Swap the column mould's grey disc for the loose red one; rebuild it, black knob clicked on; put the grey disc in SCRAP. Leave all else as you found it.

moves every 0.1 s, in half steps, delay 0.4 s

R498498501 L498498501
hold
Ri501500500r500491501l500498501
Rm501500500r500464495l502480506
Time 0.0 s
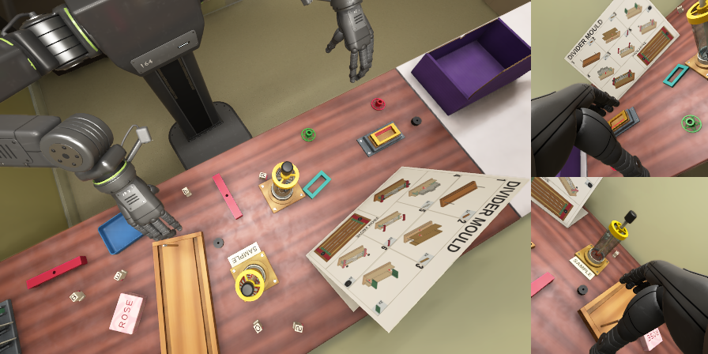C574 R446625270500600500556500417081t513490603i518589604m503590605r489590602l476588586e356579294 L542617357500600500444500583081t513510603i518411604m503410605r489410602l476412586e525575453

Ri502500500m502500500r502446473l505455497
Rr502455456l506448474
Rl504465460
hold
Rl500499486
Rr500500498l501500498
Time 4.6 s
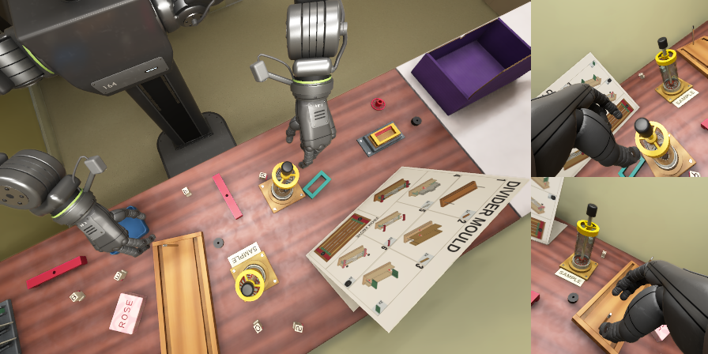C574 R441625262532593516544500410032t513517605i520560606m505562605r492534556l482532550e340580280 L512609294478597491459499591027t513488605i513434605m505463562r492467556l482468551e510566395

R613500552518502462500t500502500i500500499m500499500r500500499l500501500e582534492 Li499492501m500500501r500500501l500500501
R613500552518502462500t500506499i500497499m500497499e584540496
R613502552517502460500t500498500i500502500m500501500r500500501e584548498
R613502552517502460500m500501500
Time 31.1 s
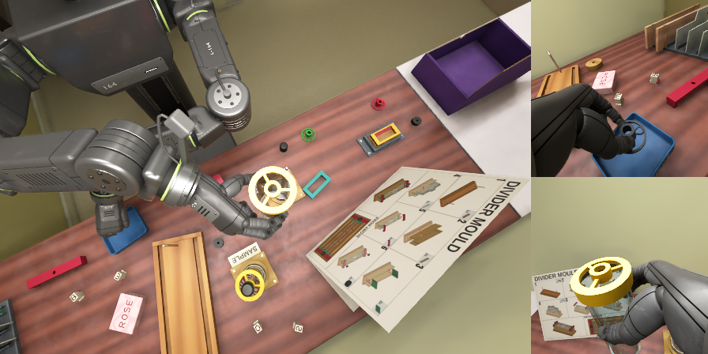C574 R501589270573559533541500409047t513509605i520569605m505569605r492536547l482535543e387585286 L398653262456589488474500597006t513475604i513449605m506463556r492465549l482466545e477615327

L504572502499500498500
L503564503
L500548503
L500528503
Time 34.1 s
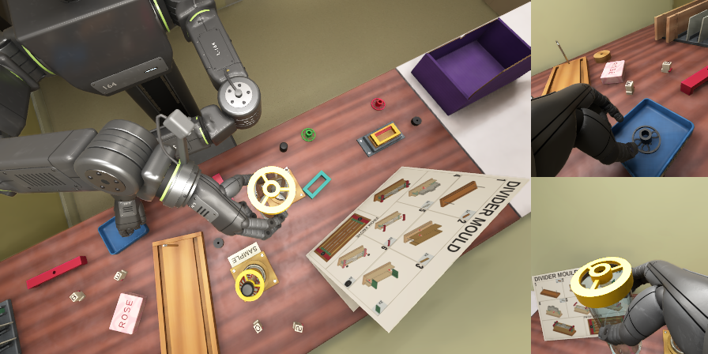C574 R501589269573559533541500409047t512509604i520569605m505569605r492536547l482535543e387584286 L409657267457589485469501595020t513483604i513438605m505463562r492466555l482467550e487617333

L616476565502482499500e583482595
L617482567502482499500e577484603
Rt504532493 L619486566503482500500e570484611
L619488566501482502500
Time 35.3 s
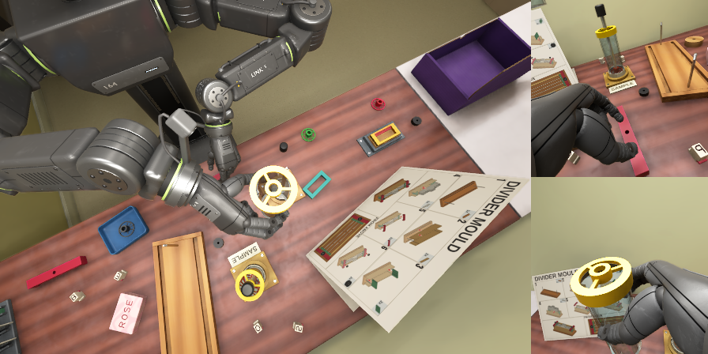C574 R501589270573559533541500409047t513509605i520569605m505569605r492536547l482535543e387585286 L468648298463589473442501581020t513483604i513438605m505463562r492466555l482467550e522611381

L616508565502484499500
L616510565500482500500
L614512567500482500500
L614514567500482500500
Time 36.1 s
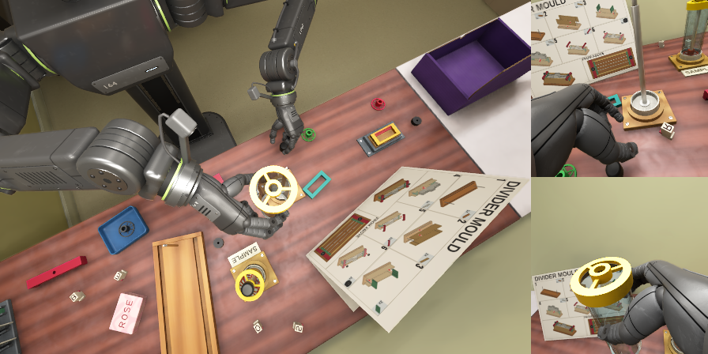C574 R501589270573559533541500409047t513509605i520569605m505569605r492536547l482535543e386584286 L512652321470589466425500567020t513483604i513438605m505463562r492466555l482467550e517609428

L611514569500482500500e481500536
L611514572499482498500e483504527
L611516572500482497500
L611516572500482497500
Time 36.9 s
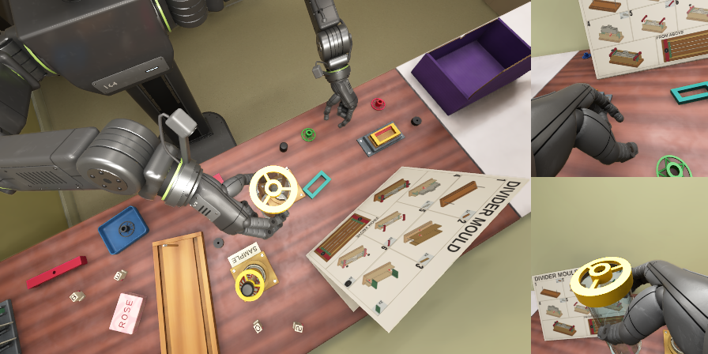C574 R501589270573559533541500409047t513509605i520569605m505569605r492536547l482535543e386584286 L549657343477589460414500551020t513483604i513438605m505463562r492466555l482467550e510608441

L606510579500482500500
L603510578500482497500
L594508570500484497500
L575506557502486499500
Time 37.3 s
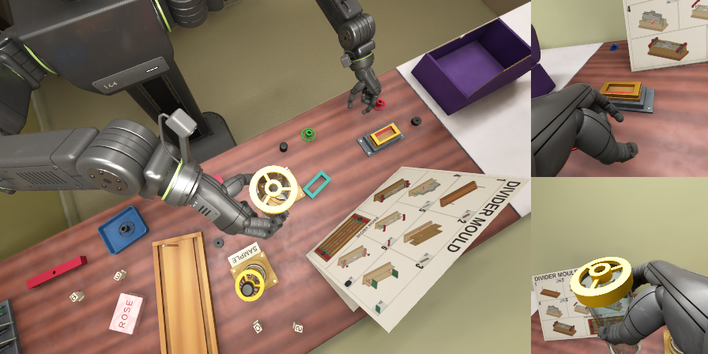C574 R501589270573559533541500409047t513509605i520569605m505569605r492536547l482535543e386584286 L569660356480589458409499542020t513483604i513438605m505463562r492466555l482467550e509607442

L550502539502490499500
L524500519
hold
L498498501
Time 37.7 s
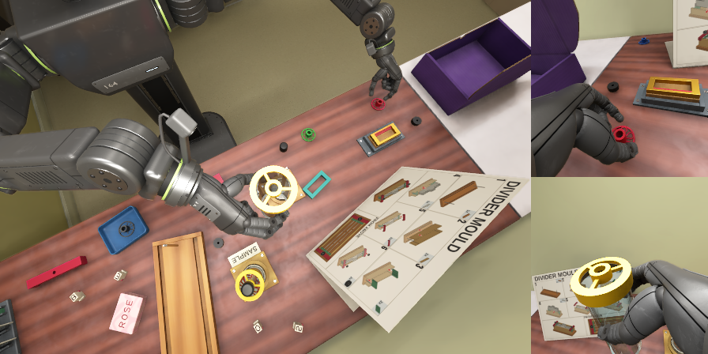C574 R501589270573559533541500409047t513509605i520569605m505569605r492536547l482535543e386584286 L588662370485589456405500532020t513483604i513438605m505463562r492466555l482467550e512608438

hold
hold
hold
hold
L496496498
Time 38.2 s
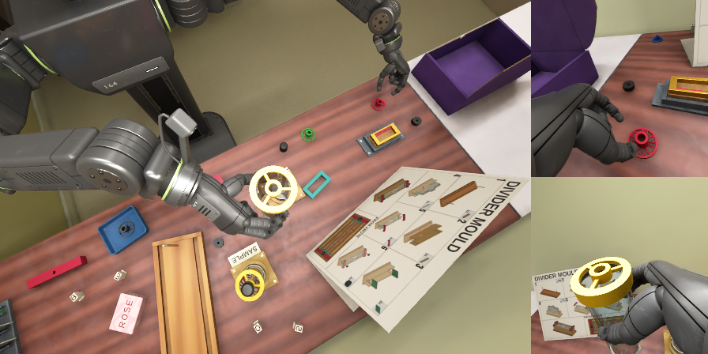C574 R501589270573559533541500409047t513509605i520569605m505569605r492536547l482535543e386584286 L592662372486589457404500530020t513483604i513438605m505463562r492466555l482467550e513609437

L494496499
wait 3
L492512494
L489526486
L488532482
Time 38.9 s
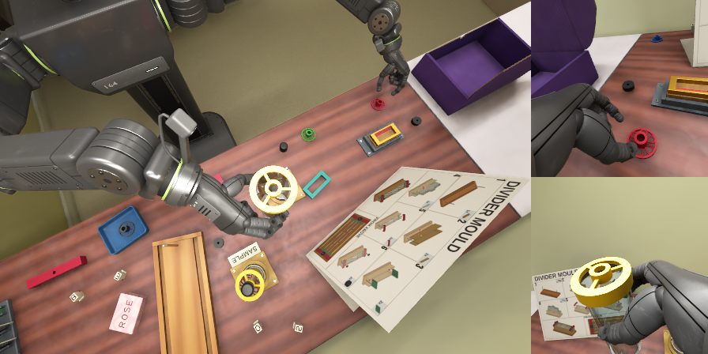C574 R501589270573559533541500409047t513509605i520569605m505569605r492536547l482535543e386584286 L592662372486589457404500530020t513483604i513438605m505463562r492466555l482467550e513609437

L489530483
L491526486500498500500
L494522489
L495514494
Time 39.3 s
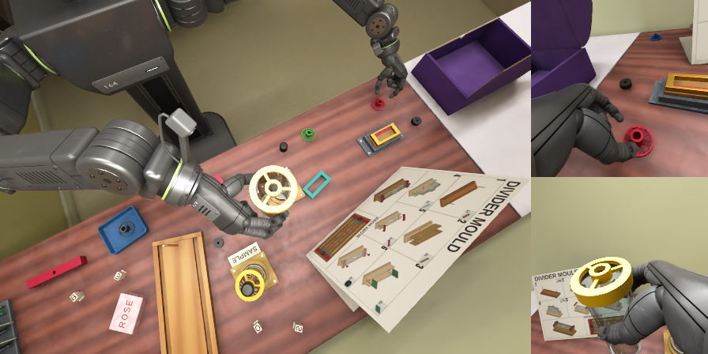C574 R501589270573559533541500409047t513509605i520569605m505569605r492536547l482535543e386584286 L591665371486589457405500530020t513483604i513438605m505463562r492466555l482467550e513609437

hold
hold
hold
Lt500497500i500502500
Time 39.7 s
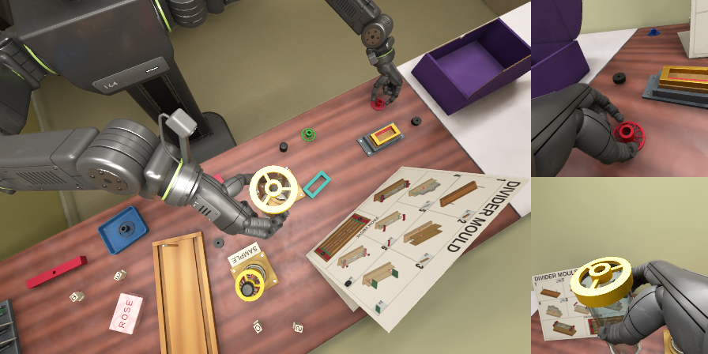C574 R501589270573559533541500409047t513509605i520569605m505569605r492536547l482535543e386584286 L590670368487589457404500529020t513483604i513438605m505463562r492466555l482467550e514609435

Lt500495500i500504500
Li500504500
Lt500496500i500504500
Lt500496500i500505500
Lt500496500
Lt500496500i500505500
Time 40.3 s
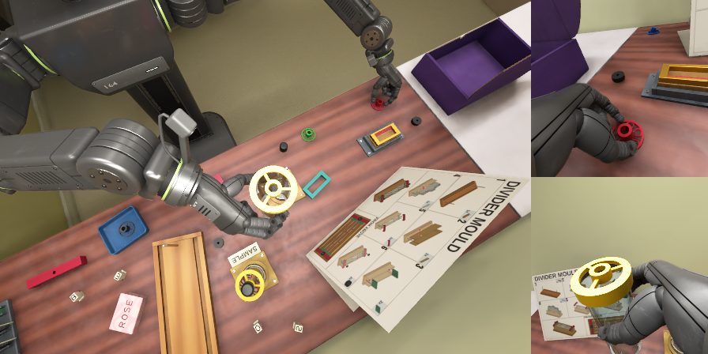C574 R501589270573559533541500409047t513509605i520569605m505569605r492536547l482535543e386584286 L590670368487589457404500529015t513479604i513441605m505463562r492466555l482467550e514609434

Lt500496500i500505500
Lt500496500i500505500
Lt500497499i500504499
Lt500492497i501507497m500500498r500500498l500499499
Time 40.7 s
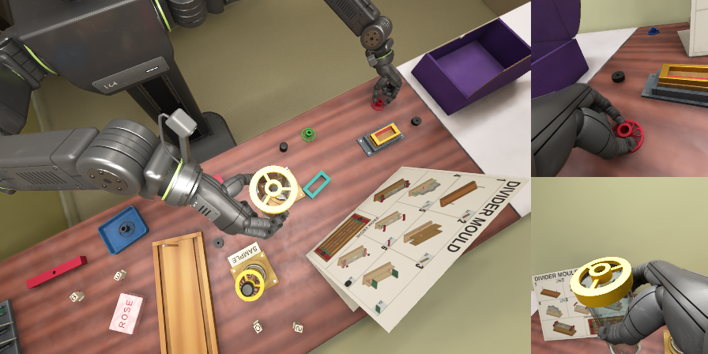C574 R501589270573559533541500409047t513509605i520569605m505569605r492536547l482535543e386584286 L590670368487589457404500529008t513475604i513445605m505463562r492466555l482467550e514609434

Lt501488496i502511496m500500497l501500498
L497494500r500500497
L496476498i501511497m500500497l501500498
L491456495500502500500m500500497r500500498l500500498
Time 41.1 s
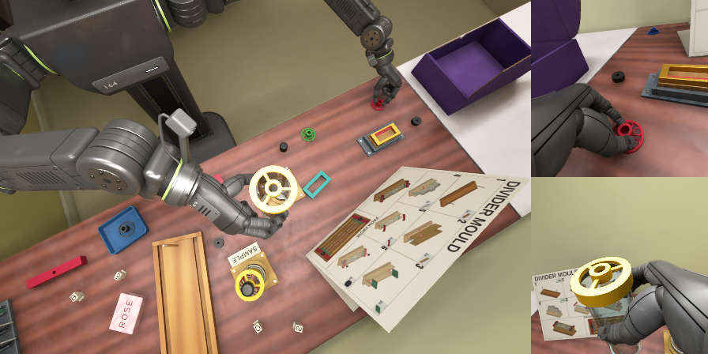C574 R501589270573559533541500409047t513509605i520569605m505569605r492536547l482535543e386584286 L590670368487589457404500529007t513475605i513448605m505463562r492466555l482467550e514609434

L474436478500506500500r499500498l500500498
Re504500502 L454424460500508500500i502511496m500500497r499500498l500500498e490500516
L437418443499512498500
L429416432499514498500t501488496m500500498r500500498l500500498
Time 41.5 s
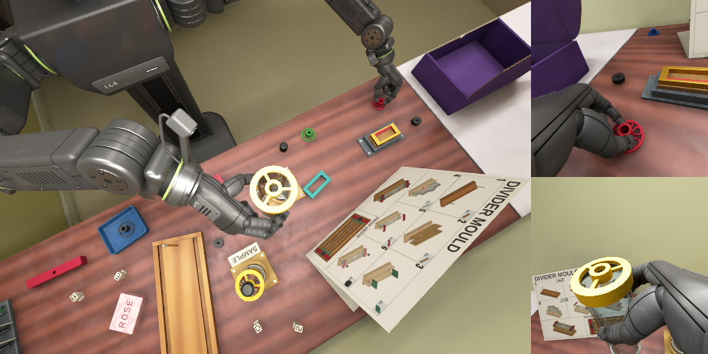C574 R501589270573559533541500409047t513509605i520569605m505569605r492536547l482535543e386584286 L590669368487589457404500529005t513474604i513448605m505463559r492466552l483467547e514609435

L424416430500514500500m500500498r500499498
L423416428500514500500
L423416428498514501500
L422416427498516501500t500489497m500499499r500499498l500499499
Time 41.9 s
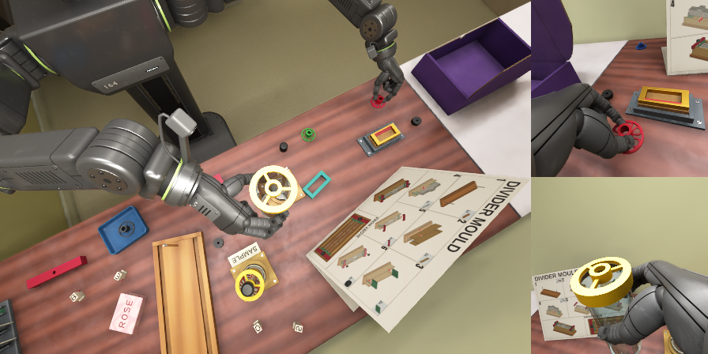C574 R501589270573559533541500409047t513509605i520569605m505569605r492536547l482535543e386584286 L581654359485589457406500535005t513474604i513449605m505463555r491466550l482467545e512609438

L420416428498516501500
L420418428500516500500
L419420427500514500500
L418422428500514500500
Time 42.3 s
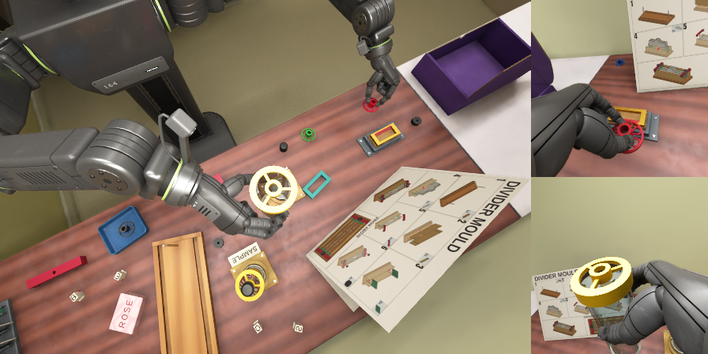C574 R501589270573559533541500409047t513509605i520569605m505569605r492536547l482535543e386584286 L568640346481589459409500542005t513473604i513448605m505463554r492465548l482467544e512608437

L416424426500514500500
L415428425500516500500
L413432422498516501500
L411438420498516501500
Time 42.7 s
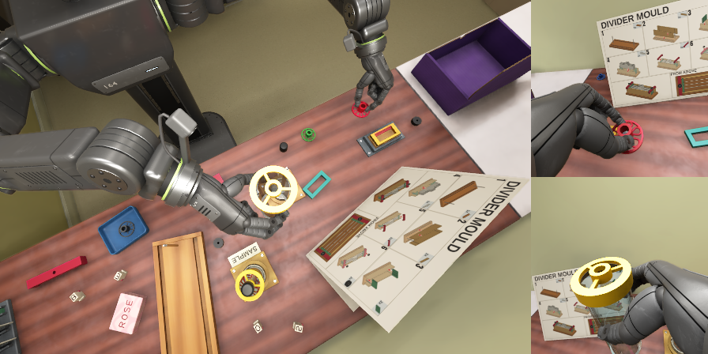C574 R501589270573559533541500409047t513509605i520569605m505569605r492536547l482535543e386584286 L554627334477589461413500550006t513474604i513448605m505462553r492465547l482466543e516607431

L409446417498516501500e519478422
L407456416500516500500e518478418
L405466412500516500500
L404478411500516500500
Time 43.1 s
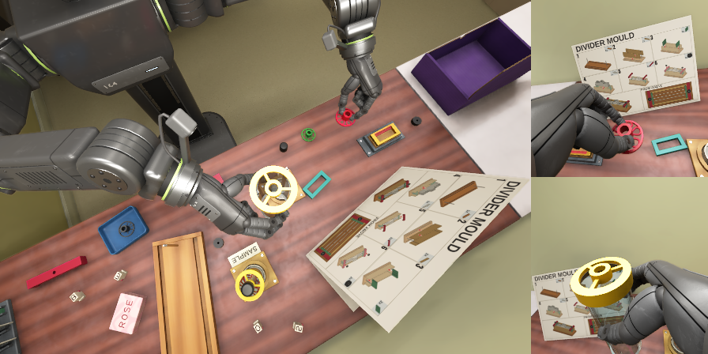C574 R501589270573559533541500409047t513509605i520569605m505569605r492536547l482535543e386584286 L542616322474589463418500557006t513474604i513448605m505462553r492465547l482466543e519606423

L404490411500516500500
L407500416498516501500
L430518436497512500500
L453530458497508500500
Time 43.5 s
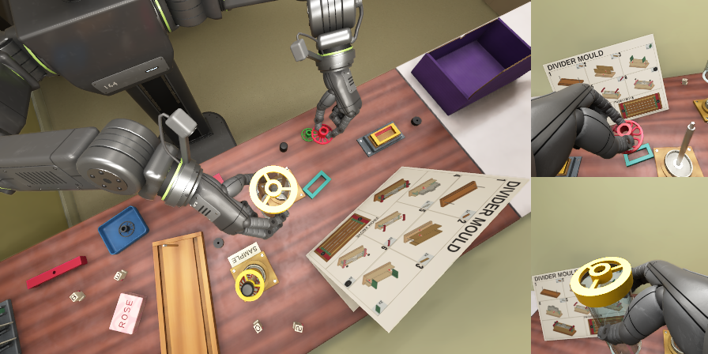C574 R501589270573559533541500409047t513509605i520569605m505569605r492536547l482535543e386584286 L526609307471589466423500564006t513474604i513448605m505462553r492465547l482466543e522602409

L475526482
L488514495500502500500
Rt502532492m500485497
hold
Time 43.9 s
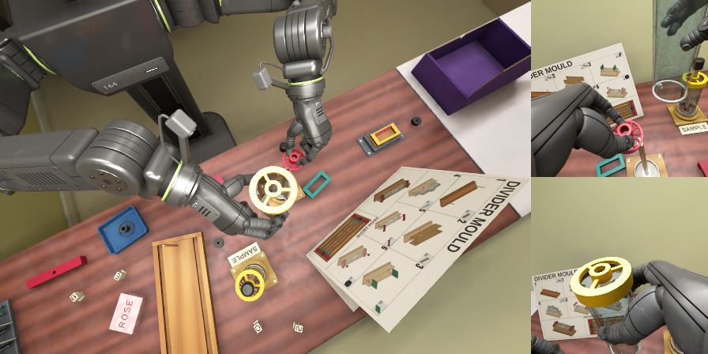C574 R501589269573559533541500409047t513509605i520569605m505569605r492536547l482535543e386584286 L511611293468589468429500571006t513474604i513448605m505462553r492465547l482466543e523601394

hold
hold
L498506501498500501500
L498516501500500503500
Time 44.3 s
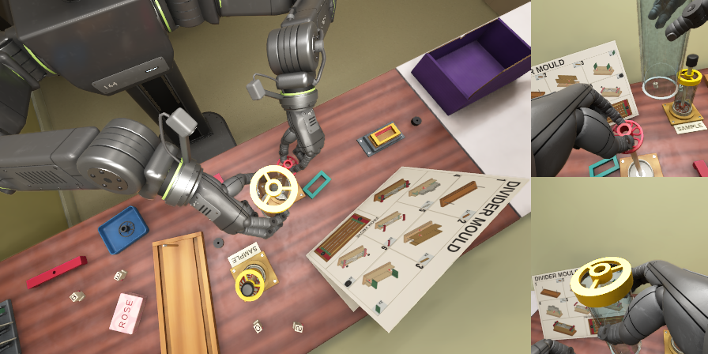C574 R501589270573559533541500409047t512509604i520569605m506569605r492536547l482535543e386584286 L510613292468589468430500571006t513474604i513448605m505462553r492465547l482466543e523602393

L498524501
L498530501
L497544500e501508507
L497558500
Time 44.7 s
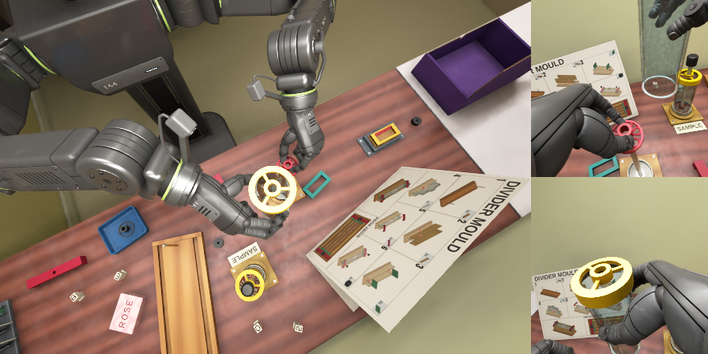C574 R501589270573559533541500409047t512509604i521569605m506569606r492536547l482535543e386584286 L510614292467589468430500571006t513474604i513448605m505462553r492465547l482466543e523602393

L497578503
Rt504531492m499484496 L497594503
L497604503
L497606503
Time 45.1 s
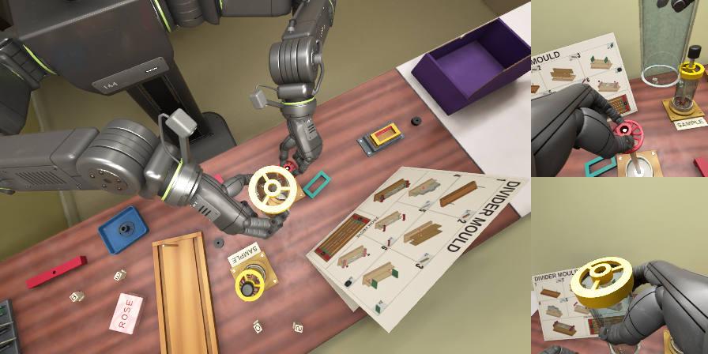C574 R501589270573559533541500409047t512509604i521569605m506569606r492536547l482535543e386584286 L510620292466589468430499571006t513474604i513448605m505462553r492465547l482466543e523604394

L497606503
L496604501
L496600501
L496592501e498524491
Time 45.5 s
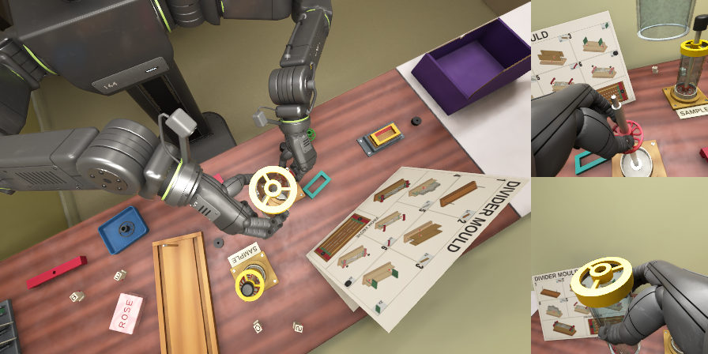C574 R501589270573559533541500409047t513509604i520569605m505569605r492536547l482535543e386584286 L510637292466589468430499571006t513474604i513448605m505462553r492465547l482466543e523608397

L498570501
L498548501
L498524501
hold
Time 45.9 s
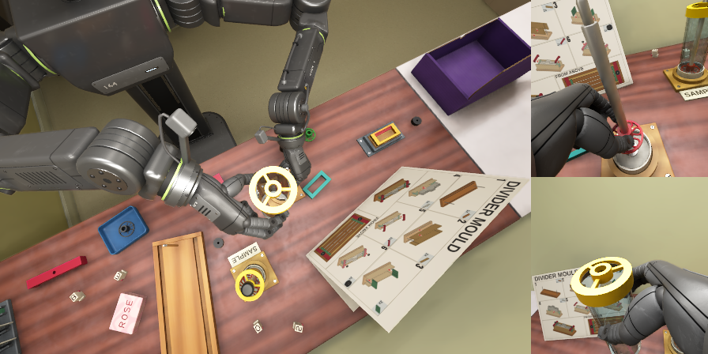C574 R501589270573559533541500409047t513509604i520569605m505569605r492536547l482535543e386584286 L510655292466589468430499571006t513474604i513448605m505462553r492465547l482466543e523614398

hold
hold
R501496514 Lt501491498i501508498r500499500l500499500
R504494527498500501500 Lt500497499i500503499
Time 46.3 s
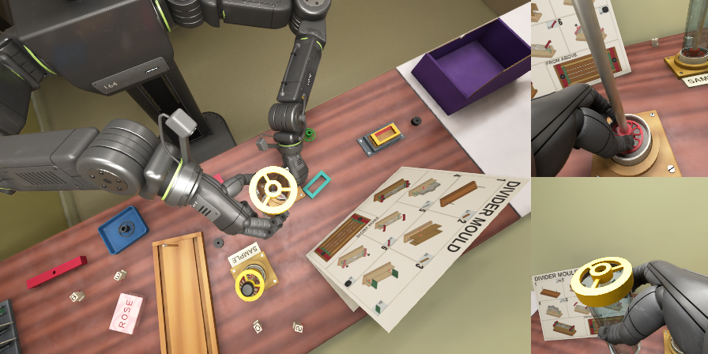C574 R501589270573559533541500409047t513509604i520569605m505569605r492536547l482535543e386584286 L510663292466589468430499571006t513474604i513448605m505462553r492465547l482466543e523616397

R509492539 Lt500501500i500499500r500501500l500501500
R509492542 L497498503i500499500r500501500l500501500
R510492544498500501500 Lt500502500i500498500
R509492542 Lt500502500i500498500
R509494542500500503500 Lt500506500i500494500m500500501r500500501l501500501
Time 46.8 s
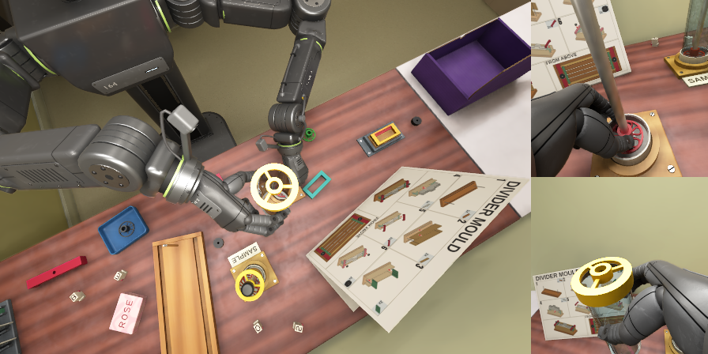C574 R502589272573560533541500409047t513509604i520569605m505569605r492536547l482535543e387583287 L510663292466589468430499571007t513474604i513448605m505462553r492464547l482465543e523616397

R510498544 L498496501m500499503l501500503
R511500542498500501500 L504482507m500500505r500501505l500499504
R511504542498500501500 L511468520i500498500m500500505r500501504l500501504
R510510541498500501500 L514464545503504495500t500501500m500500504l500500503
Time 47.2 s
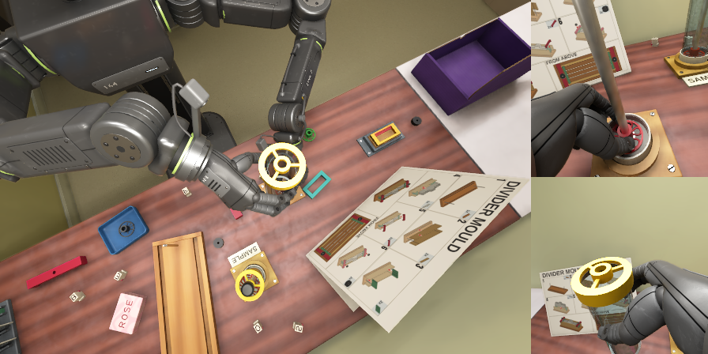C574 R504588278573561533541500409047t513509604i520569605m505569605r492536547l482535543e389581288 L510663292466589468430499571010t512476604i513446605m505462553r492465547l481466543e523616397

R509522539 L513468572508510491500m500500502r500500502
R507550531498500501500 L507480597511516485500m500500502r500500502l500500501
R505582522 L502492612512518483500l500500501
R502610512 L498506618513518481500r500500502
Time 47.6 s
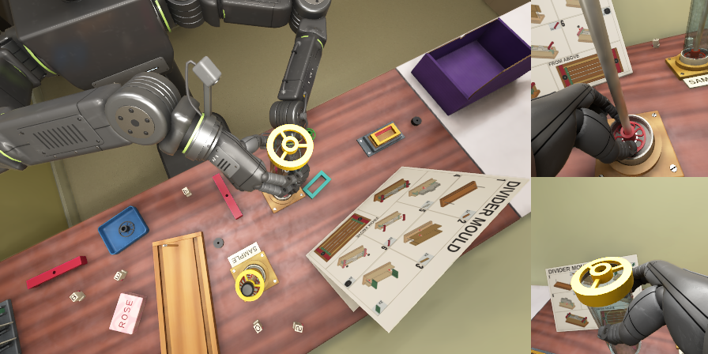C574 R507588286572562532541500409047t513509604i520569605m505569605r492536547l482535543e392579291 L512660294466589468430499571018t512481604i513440605m505462558r492466552l482467547e523615401

R498624504 L496516615514518483500m500500501r500500502l501500501
R496632501 L493516596513516487500
R494630502 L493514573510512490500
R494612502 L493508545m500501501
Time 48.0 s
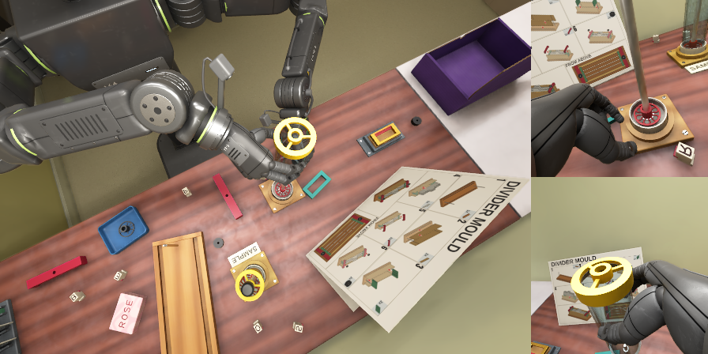C574 R509596291571563532541500409047t513509604i520569605m505569605r492536547l482535543e393581291 L514657308471592475435500576018t512482604i513440605m505462560r492466554l482467549e522612412

R496586501 L497502521503504497500
R496550501 L498500507
Lm500500501
R497504503 Lm500500501
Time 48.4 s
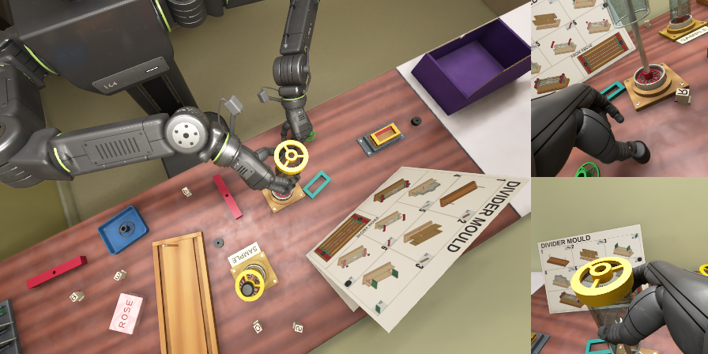C574 R509618291571562532541500409047t513509604i520569605m505569605r492536547l482535543e393592287 L513660325478596483442501582018t512482604i513440605m505462561r492466555l482467549e517609427

L497498503
hold
hold
hold
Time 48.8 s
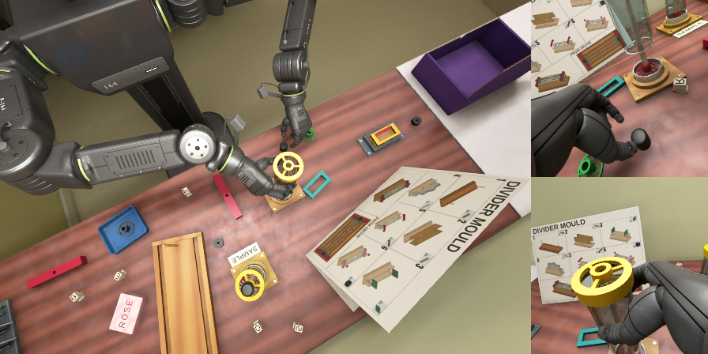C574 R509630291571562532541500409047t513509604i520569605m505569605r492536547l482535543e393598286 L513661328478596485444500583018t512482604i513440605m505463562r492466555l482467549e517609429

R494506499 L493512498t500503500i499497500
R493514498 L489526493t500505500i499495500
R493524498 L488534492i500496500
R494530499 L489532493
R496532501 L489528496
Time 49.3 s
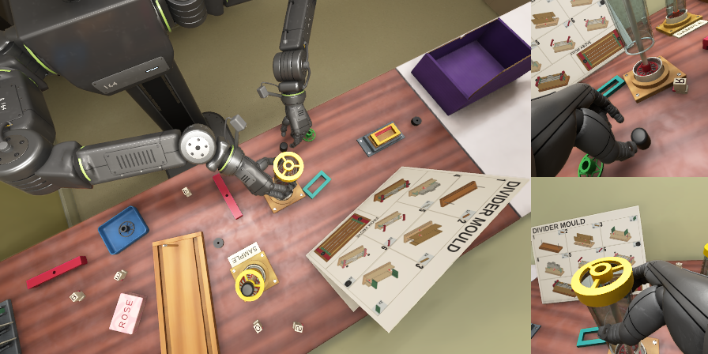C574 R509630291571563532541500409047t513509604i520569605m505569605r492536547l482535543e393598286 L513661328478596485444500583018t512482604i513440605m505463562r492466555l482467549e517609429

R497532503 L492524499
R497530503
R497528503 L494506499
R496518501
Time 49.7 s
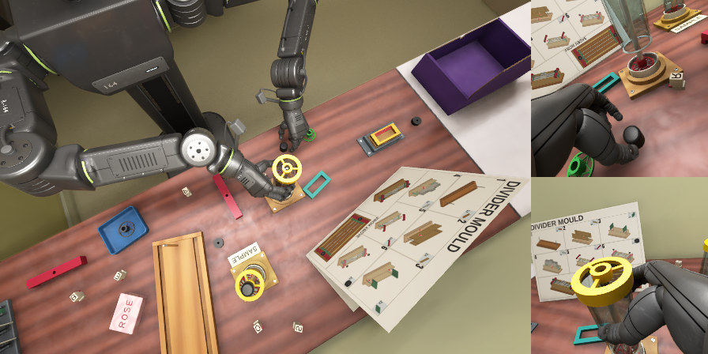C574 R508633291571563532541500409047t513509604i520569605m505569605r492536547l482535543e393601286 L512666327478596485444500583024t512486604i513435605m505463563r492466555l482467549e517610427

hold
R496502501
hold
hold
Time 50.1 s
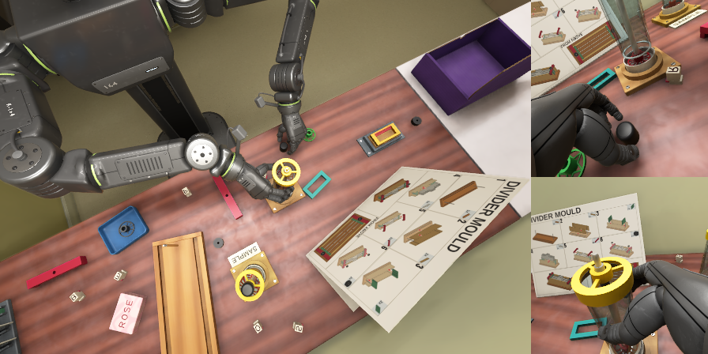C574 R508640291571563532541500409047t513509604i520569605m505569605r492536547l482535543e393605285 L511669327478596485444500583025t512486604i513435605m505463563r492466555l482467549e518611426

L498498501
Rt502533491i498482497m500483496 Lt501494500i500505500
hold
Lt500494500i500505500
Lt500496500i500505500
Lt500496500i500505500
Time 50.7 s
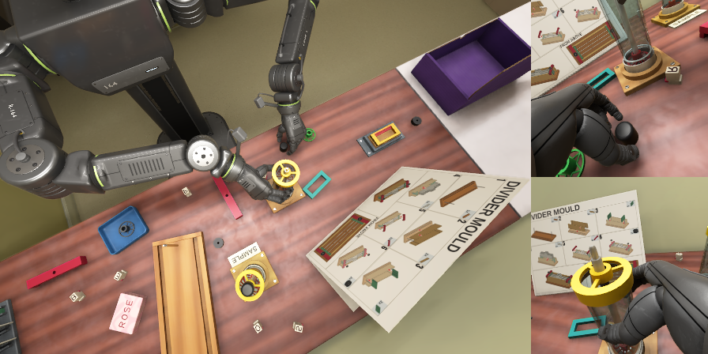C574 R508641291571563532541500409047t513509604i520569605m505569605r492536547l482535543e393605285 L511669326478596485444500583025t512486604i513435605m505463563r492466555l482467549e518611426

Lt500496500i500505500
Lt500496500i500505500
Lt500495499i500506499
Rt504534491 Lt501483495i502517494m500500498r500500498l500500499
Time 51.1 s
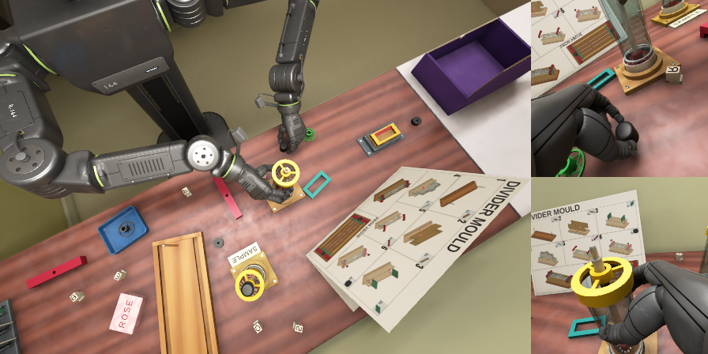C574 R508641291571563532541500409047t512509604i520569605m505569605r492536547l482535543e393605285 L511669327478596485444500583016t513480604i513441605m505463563r492466555l482467549e518611426

Lt503472488i505527487m500500497l500500498
R498500501 L497486500t504469486i506530485r500500497
R498506501 L497466500502502499500t504468486i506530485m500500497l500500498
R497514503 L499434493r500500498l501500498
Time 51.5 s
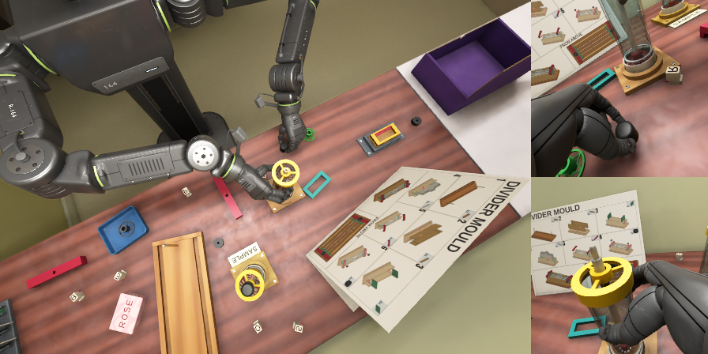C574 R508640291571563532541500409047t512509604i520569605m505569605r492536547l482535543e393605285 L511669327478596485444500583012t513478605i513444606m505463563r492466555l482467549e518611426

R496520501 L504404483500506500500m500500497r500500498
R496522501499500498500 L507384474500508500500r500500498l500500498
R497526500 L509372467500510500500
R498532501 L510368461500510500500m500500498r500500498l500500498
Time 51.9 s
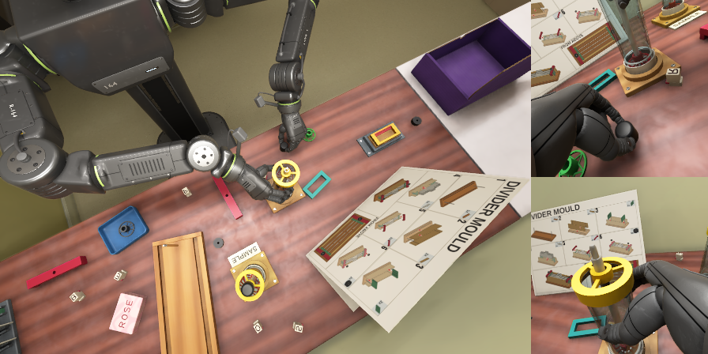C574 R509641291571563532541500409047t513509604i520569605m505569605r492536547l482535543e394606285 L511666326478597486444500583010t513477604i513446605m505463559r492466552l482467547e518610426

R498536501 L513368456500510500500e517484442
R498536501 L512370446500510500500e518480428
L509378433500510500500m500500498r500499498l500499499e517472411
R501522502 L504390417500510500500
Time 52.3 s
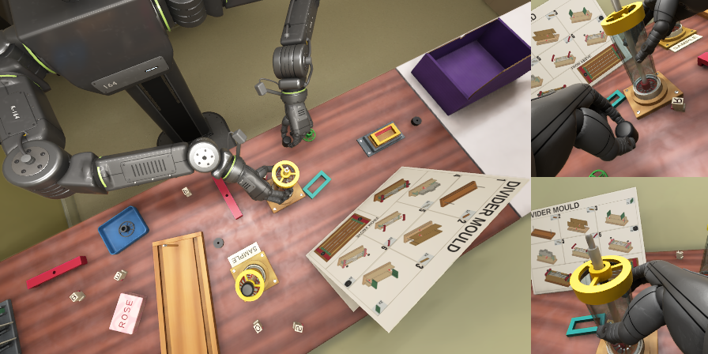C574 R508644291572562531541498409047t516510604i521569605m506569605r492536547l482535543e394609285 L513646322478597487448500585010t513477604i513446605m505463557r492466550l482467545e519608422

R501510502 L500406402500510500500
R500502503 L494426401499510498500m500499498r499499499l500499499e501462391
R500496503 L490448412497508500500e495460411
R500494503m498483495 L492468437e493466441
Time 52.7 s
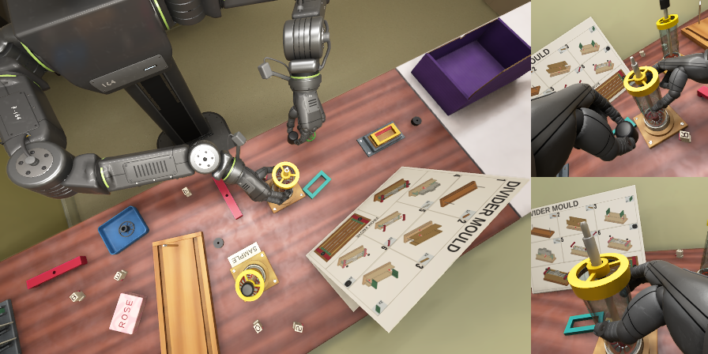C574 R508646291572562531541497409047t519510604i522570605m507569605r492536547l482535543e394610285 L515624312477597488453500588010t513477604i513446605m505463555r492466548l482466544e523604407

hold
R497498503 L495492488499500498500
Rt502534491 L497498500
hold
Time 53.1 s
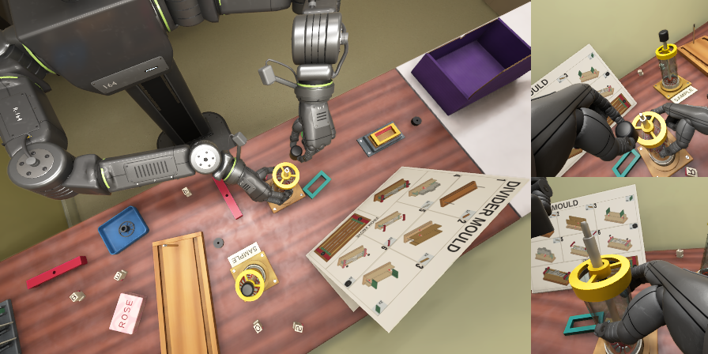C574 R508645291572562531541498409047t517510604i521570605m506569605r492536547l482535543e394609285 L514612296476596490458499591010t513477604i513446605m506462552r491465547l482465543e522598391

hold
hold
hold
hold
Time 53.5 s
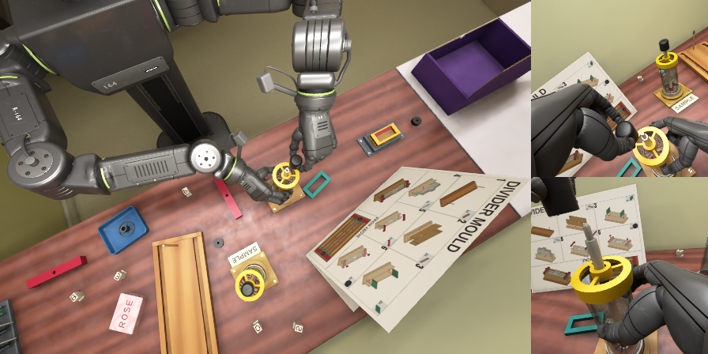C574 R508645291572562531541499409047t515510604i520570605m505569605r492536547l482535543e394609285 L514611293476597489459500591010t513477604i513446605m506462552r491465547l482465543e522597389

hold
L498500501
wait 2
L497498503
Rt504534491
L496498501
L489500496
L481504492
L475506492
L475506492
